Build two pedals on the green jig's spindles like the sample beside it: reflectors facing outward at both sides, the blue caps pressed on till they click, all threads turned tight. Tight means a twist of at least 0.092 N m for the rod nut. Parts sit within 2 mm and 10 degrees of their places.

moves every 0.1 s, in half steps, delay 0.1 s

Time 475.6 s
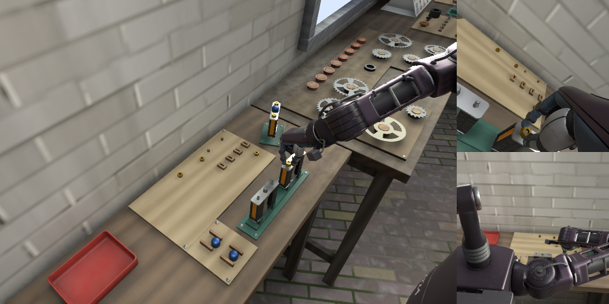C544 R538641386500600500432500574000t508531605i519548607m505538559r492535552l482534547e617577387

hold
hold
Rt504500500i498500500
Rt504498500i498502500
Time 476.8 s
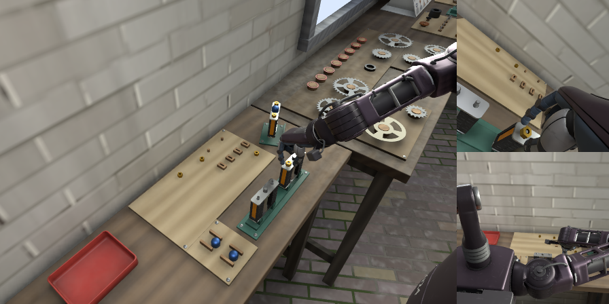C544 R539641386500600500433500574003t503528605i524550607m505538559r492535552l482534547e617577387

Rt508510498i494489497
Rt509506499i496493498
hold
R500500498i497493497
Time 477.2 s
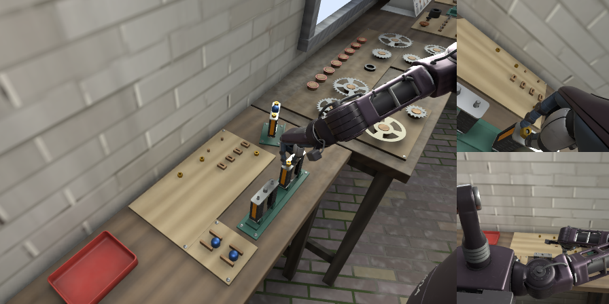C544 R538641386500600500432500574000t506532604i521546607m505538559r492535552l482534547e617577387

Rt509507498i496492497
Rt509508497
Ri496491497
Rt508510496i496490496
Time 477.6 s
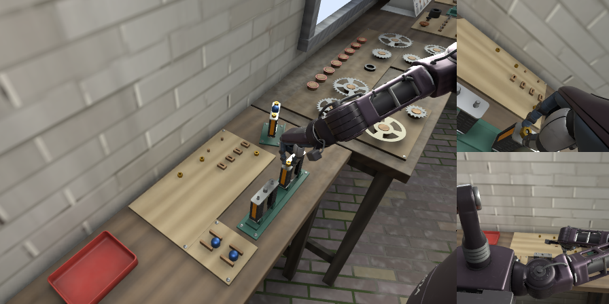C544 R538641386500600500433500574001t509530605i518549607m505538559r492535552l482534547e617577387

hold
Rt506511496
Rt503499500i499501500
Rt502496500i499504500
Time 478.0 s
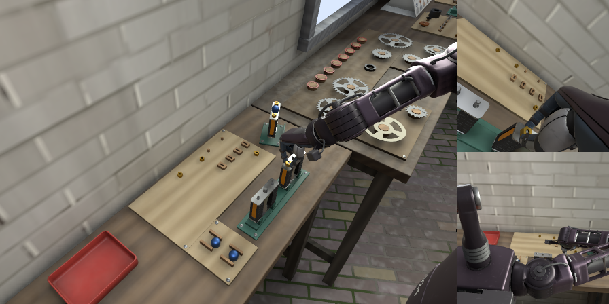C544 R538641386500600500432500574002t513529605i513550606m505538559r492535552l482534547e617577387

Ri500504500
Rt497497500i503503500
Rt492500500i508500500
Rt488503500i510497500
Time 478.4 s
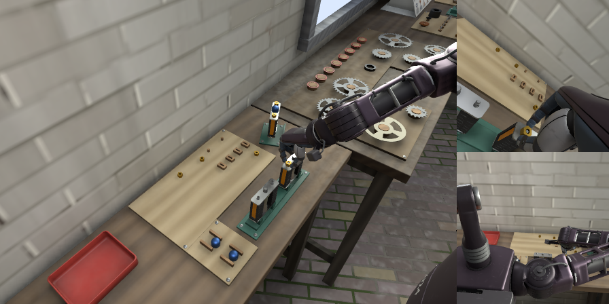C544 R539641386500600500433500574008t515525605i513554607m505538559r492535552l482534547e617577387

Rt490505500i509495500
Rt496507499i503494499
Rt504509499i498491498
Rt508511498i494489497
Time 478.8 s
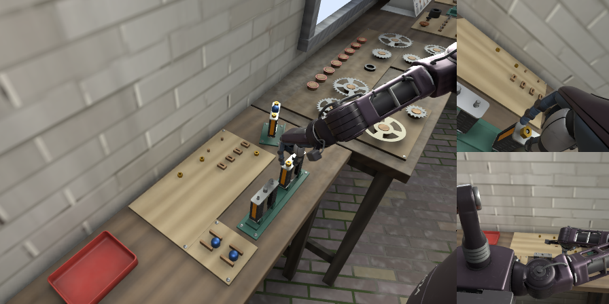C544 R539641386500600500433500574000t503531604i524548606m505538559r492535552l482534547e617577387

Rt509506499i495492498
hold
Rt509506499i497493498
Rt509507498i497493497
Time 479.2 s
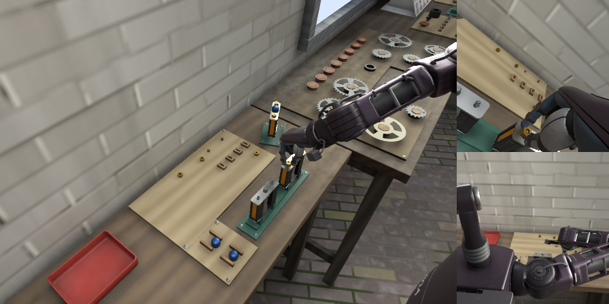C544 R538641386500600500432500574000t506532605i520547607m505538559r492535552l482534547e617577387

Ri497492496
Rt508508497i496491496
Rt508509497
Ri497490497
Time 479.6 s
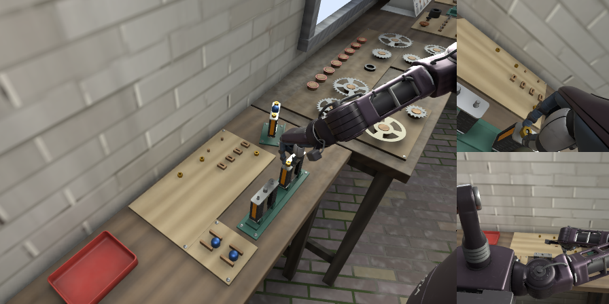C544 R538641386500600500432500574001t510530605i517549606m505538559r492535552l482534547e617577387

Rt507511496
Rt504500500i498500500
Rt503497500i499503500
Rt502496500i499504500
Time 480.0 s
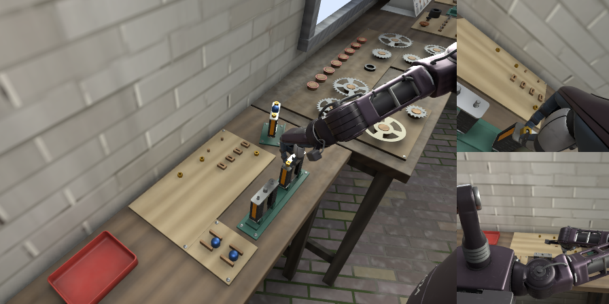C544 R539641386500600500432500574004t514528605i513551607m505538559r492535552l482534547e617577387

Rt499497499i501503499
Rt494498500i506501500
Rt489502500i510498500
Rt489505500i511496500
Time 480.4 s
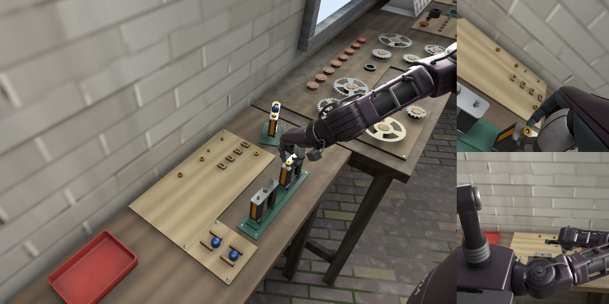C544 R539641386500600500433500574008t513525605i515554606m505538559r492535552l482534547e617577387

Rt494507500i506494500
Rt501508499i500492499
Rt507510498i495489497
Rt508510498i494489497
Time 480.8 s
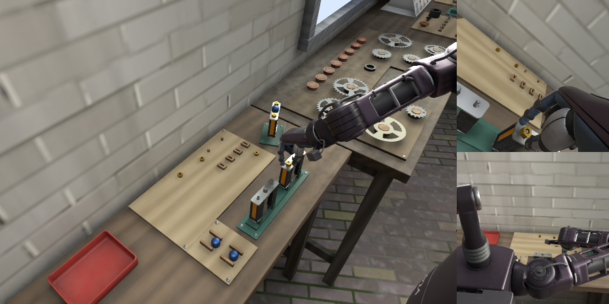C544 R539641386500600500433500574000t504531605i524548607m505538559r492535552l482534547e617577387

Rt508505499i495493498
Rt508505499
Rt509506498
Rt509507498i497492497
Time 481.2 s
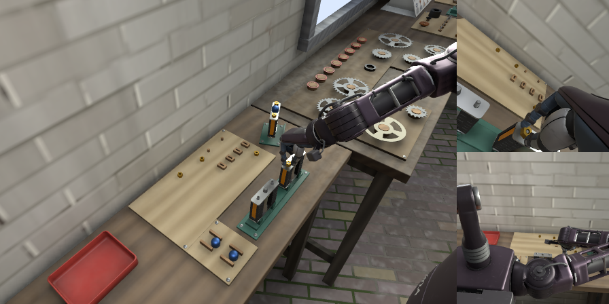C544 R538641385500600500432500574000t506532605i520547607m505538559r492535552l482534547e617577387

Rt509508497i496492496
R500500498t509509497i496491496
Ri496490496
hold
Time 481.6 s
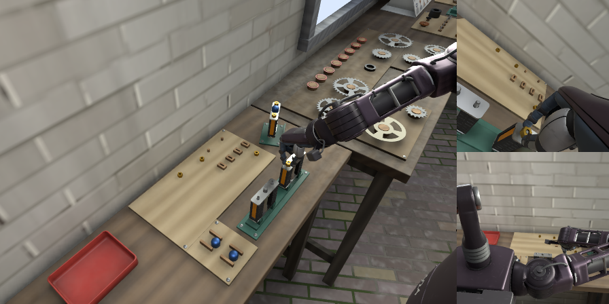C544 R538641386500600500432500574001t510529605i517549607m505538559r492535552l482534547e617577387

Rt506511496
Rt503499499i500502500
Rt502496499i499505500
Rt501496500i500504500
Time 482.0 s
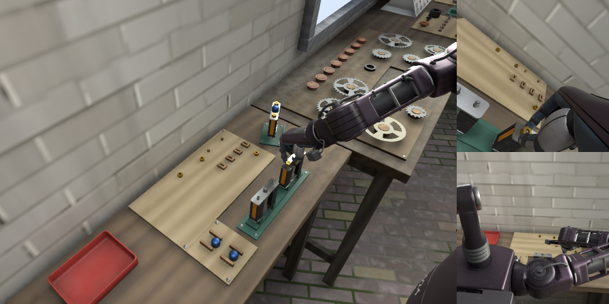C544 R538641386500600500432500574003t514528605i513550606m505538559r492535552l482534547e617577387

Rt496497500i504503500
Rt491501500i509500500
Rt488504500i511496500
Rt491506500i508494500
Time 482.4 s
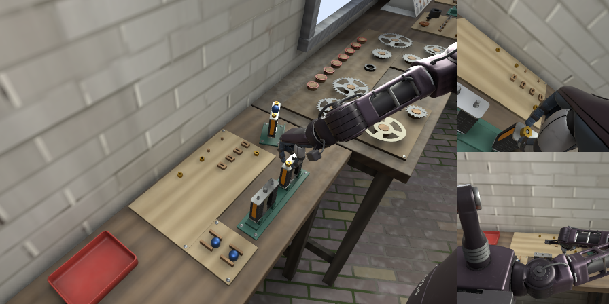C544 R538641386500600500433500574009t511525604i517554606m505538559r492535552l482534547e617577387

Rt498507500i502493499
Rt505510499i496491498
Rt508511498i494489497
Rt509506499i496493498
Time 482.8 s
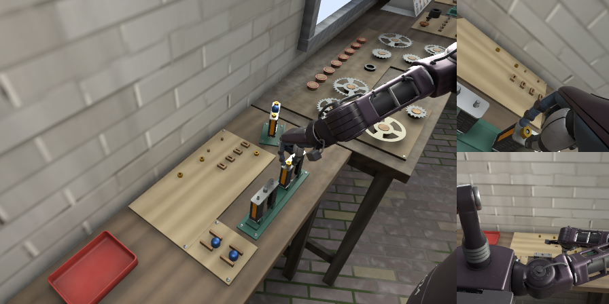C544 R538641386500600500433500574000t505532605i523546606m505538559r492535552l482534547e617577387

hold
R500500498i497493497
Rt509507498i496493497
Rt509508497i495492497
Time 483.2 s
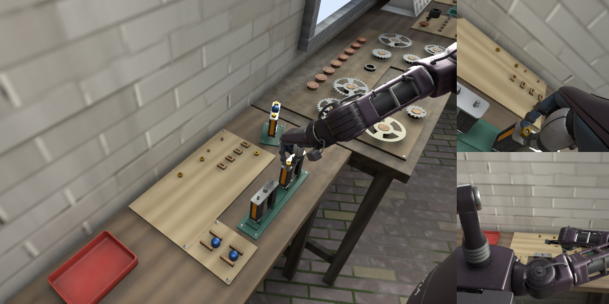C544 R539641386500600500432500574000t507532605i521546606m505538559r492535552l482534547e617577387

hold
Rt509510497i497491497
Ri498490496
Rt507511496
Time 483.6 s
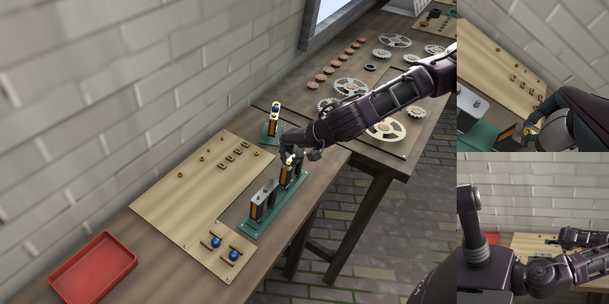C544 R538641386500600500432500574002t511529605i516549607m505538559r492535552l482534547e617577387

Rt504500500i498501500
Rt503497499i498504500
Rt502496500i499504500
Rt498497500i502503500
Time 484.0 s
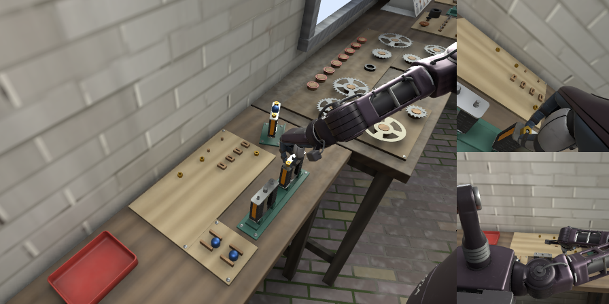C544 R539641386500600500433500574004t515528605i513552607m505538559r492535552l482534547e617577387

Rt493499500i507501500
Rt488503500i510497500
Rt489505500i510495500
Rt495506499i505494499
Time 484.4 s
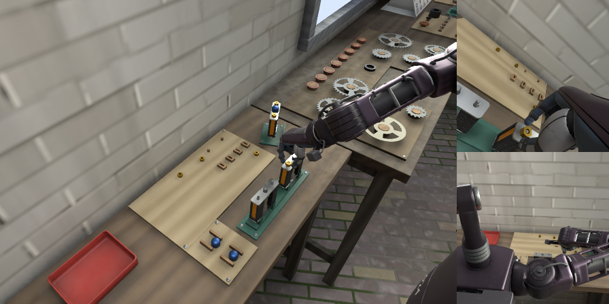C544 R539641386500600500433500574007t509526605i519553607m505538559r492535552l482534547e617577387

Rt503508499i499492498
Rt508510498i494489497
Rt510507499
Ri496493498
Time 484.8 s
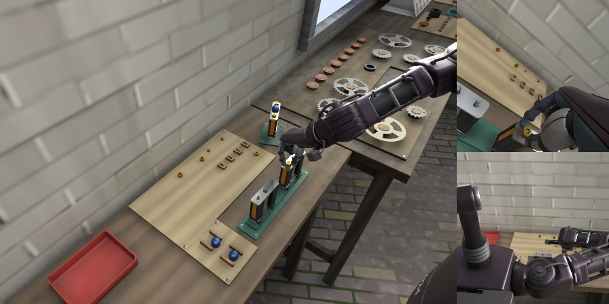C544 R539641386500600500433500574000t505533604i523546606m505538559r492535552l482534547e617577387

hold
Rt508507498i496493497
hold
Rt509508497i496492497
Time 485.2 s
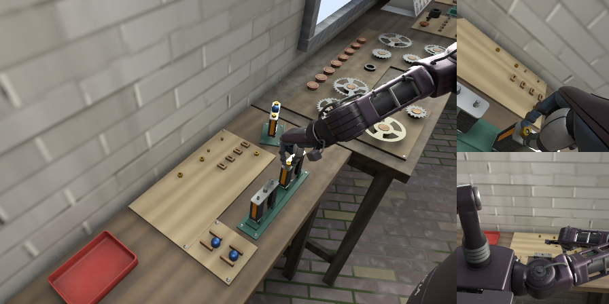C544 R538641386500600500432500574000t507531605i520548606m505538559r492535552l482534547e617577387

Rt509509497i497491497
Ri497490496
Rt507511496
Rt504500500i498500500
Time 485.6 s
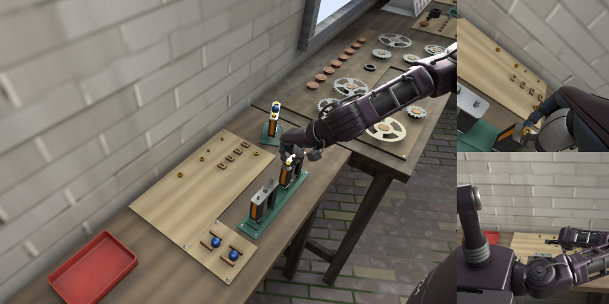C544 R538641386500600500432500574002t512529605i516549607m505538559r492535552l482534547e617577387

Rt503498499i499503500
Rt503496499i499504500
Rt500497500i500503500
Rt494498500i504502500
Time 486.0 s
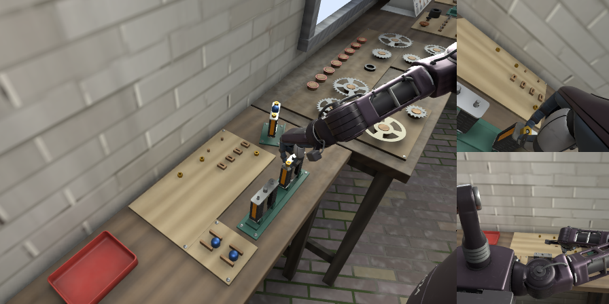C544 R539641386500600500433500574007t516526604i513553606m505538559r492535552l482534547e617577387

Rt489501500i509499500
Rt488505500i511496500
Rt493506500i507494500
Rt500508500i501492499
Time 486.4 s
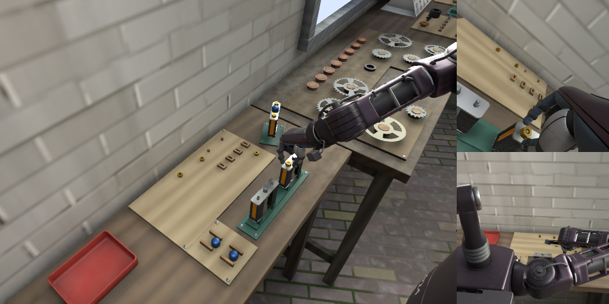C544 R539641386500600500433500574006t506526605i522553607m505538559r492535552l482534547e617577387

Rt506510499i495490498
Rt508510498i494489497
Rt509506499i496493498
hold
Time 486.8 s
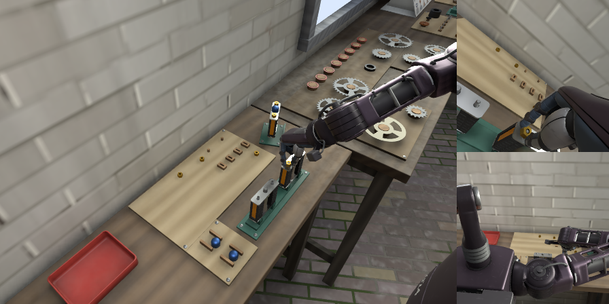C544 R539641386500600500432500574000t505533605i522546607m505538559r492535552l482534547e617577387

Rt509506498i497493497
Ri496493497
Rt509508497i496492496
Ri496491497
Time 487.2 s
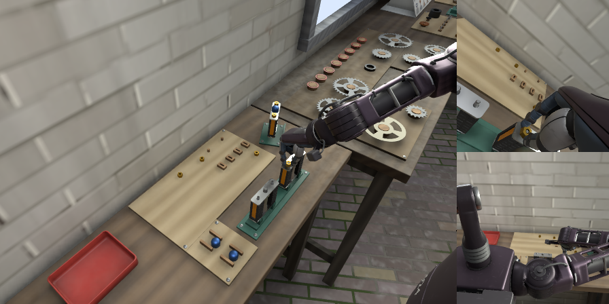C544 R538641386500600500433500574000t507531605i520548607m505538559r492535552l482534547e617577387

Rt508510496i496490496
Rt508510496
hold
Rt503499500i499501500
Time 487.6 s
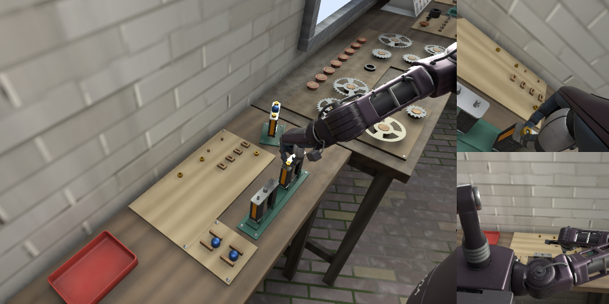C544 R538641386500600500432500574002t512529605i514550607m505538559r492535552l482534547e617577387

Rt502496500i500504500
Rt501496500i500505500
Rt497497500i503503500
R500500498t491500500i507500500
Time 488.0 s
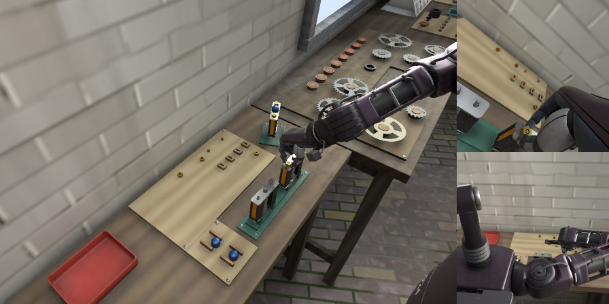C544 R539641386500600500433500574007t516526605i513553606m505538559r492535552l482534547e617577387

Rt488504500i510497500
Rt489506500i509495500
Rt497507499i504494499
Rt504509499i498491498
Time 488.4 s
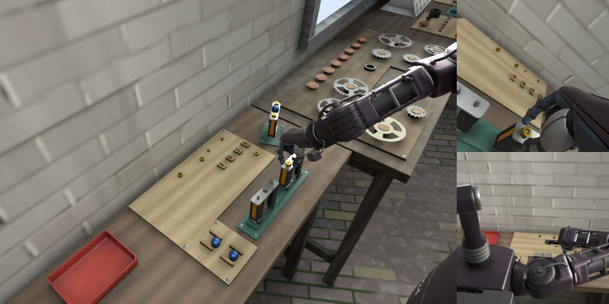C544 R539641386500600500433500574005t504527605i523551607m505538559r492535552l482534547e617577387

Rt509510498i495489497
Rt509506499i495492498
hold
Rt508506499
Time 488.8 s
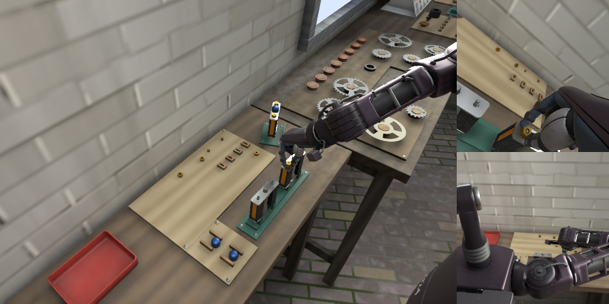C544 R539641386500600500433500574000t506533604i522546606m505538559r492535552l482534547e617577387

Rt508507498i496493497
Rt509508498i496492497
Rt509508497i496492497
Rt509509497i497491497
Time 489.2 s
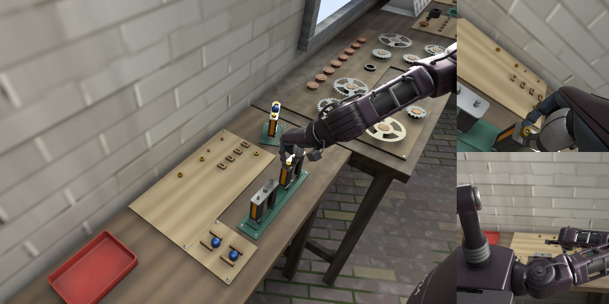C544 R538641386500600500432500574000t508531605i519548607m505538559r492535552l482534547e617577387

Rt508510496i497490496
Rt507511496
Rt504500500i498500500
Rt503497500i499503500
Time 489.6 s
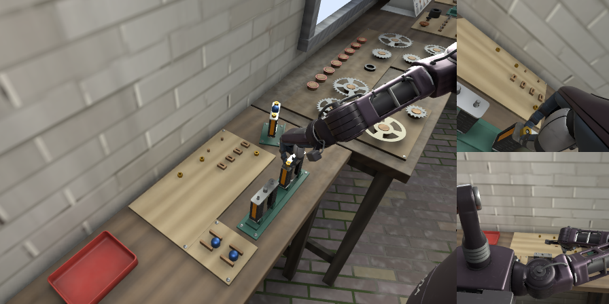C544 R539641386500600500432500574002t513529605i514550606m505538559r492535552l482534547e617577387

Rt502496500i499504500
Rt499497499i501503499
Rt494499500i506502500
Rt489502500i510499500
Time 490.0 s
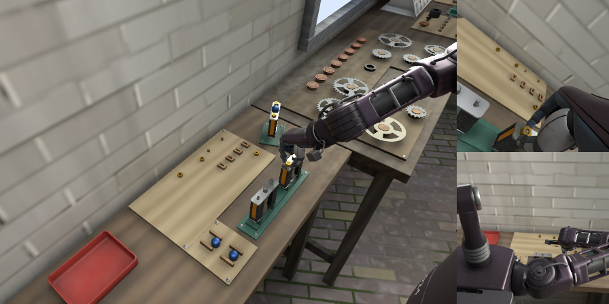C544 R539641386500600500433500574008t515525605i513553606m505538559r492535552l482534547e617577387

Rt489505500i511496500
Rt494506500i506494500
Rt501508499i499492499
Rt507510499i495489498
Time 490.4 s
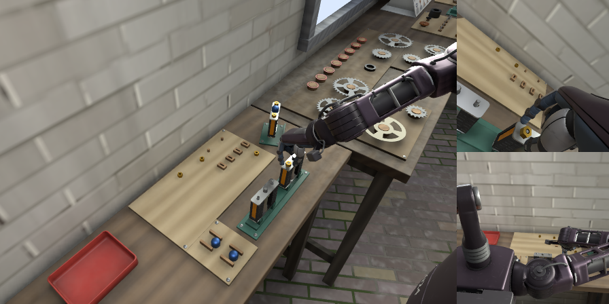C544 R539641386500600500433500574003t503529605i525550606m505538559r492535552l482534547e617577387

Rt508510498i494489497
Rt509506499i496493498
hold
Rt509506498i497493497
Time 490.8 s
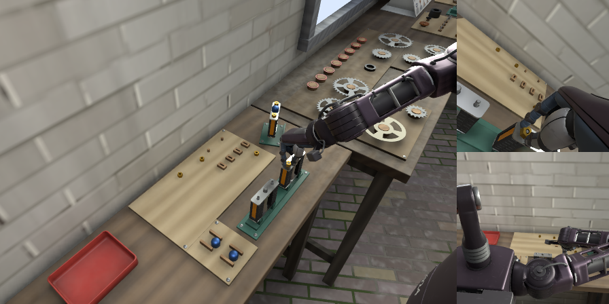C544 R539641386500600500432500574000t506533605i521546607m505538559r492535552l482534547e617577387

Ri496492497
Rt509508497i496492496
Ri496491497
Rt508510496i497490496
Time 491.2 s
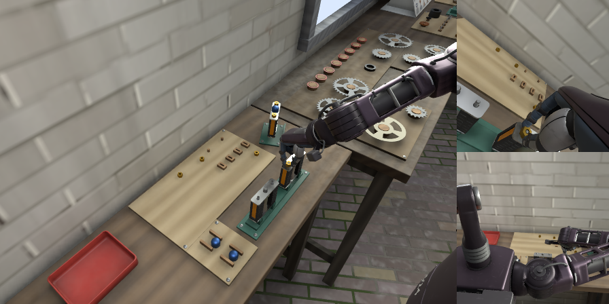C544 R538641386500600500432500574000t509530605i518548607m505538559r492535552l482534547e617577387

hold
Rt506511496
Rt503499500i498502500
Rt503496500i499505500
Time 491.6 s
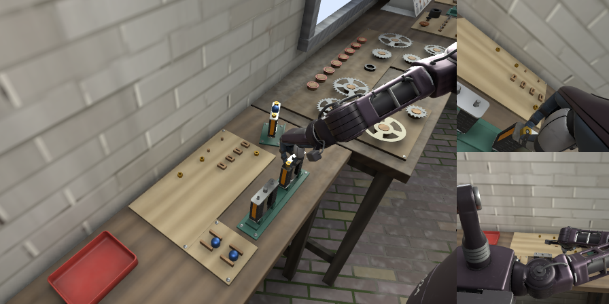C544 R539641386500600500432500574002t513529605i514549606m505538559r492535552l482534547e617577387

Rt501496500
Rt496497500i504503500
Rt491501500i509500500
Rt488504500i511496500
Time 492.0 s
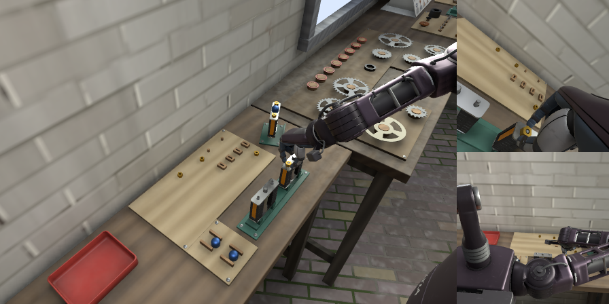C544 R539641386500600500433500574008t514525605i514554606m505538559r492535552l482534547e617577387

Rt492506500i508494500
Rt498507499i502493499
Rt505510499i496490498
Rt508510498i494489497
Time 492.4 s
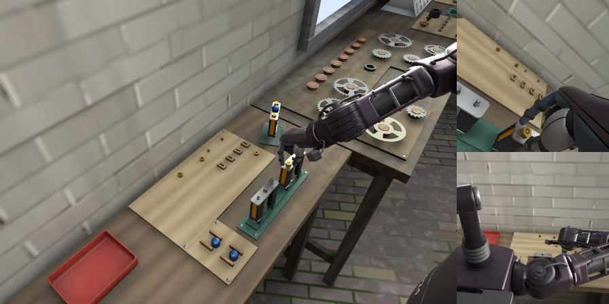C544 R539641386500600500433500574000t504531604i524547606m505538559r492535552l482534547e617577387

Rt509506499i496493498
Ri496493498
Ri496493497
Rt508507498
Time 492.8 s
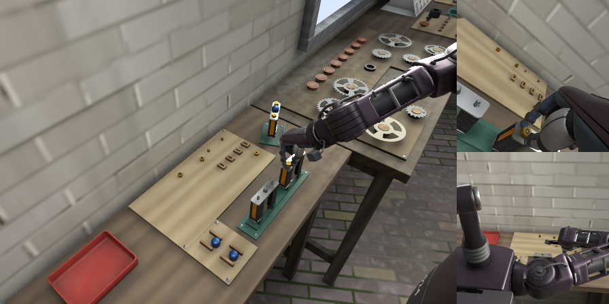C544 R539641386500600500432500574000t506532605i521547607m505538559r492535552l482534547e617577387

Rt508508497i496492496
Rt509509497
R500500498i497491497
Rt508511496i498490497
